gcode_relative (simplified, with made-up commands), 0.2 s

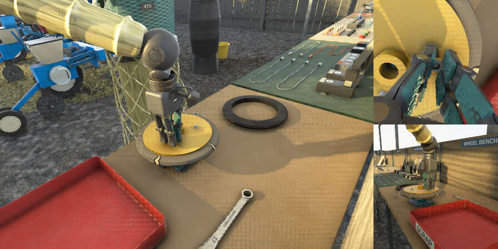R 743 -142 113, 0 0 -100, 51 -86 0, 12. Base. Camera 1199 -282 462, -77 32 -55, 42 90 -7

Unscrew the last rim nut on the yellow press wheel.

G91 G1 X0.0 Y0.0 Z0.0 A0.0 B-0.1 C-0.2 S24.3
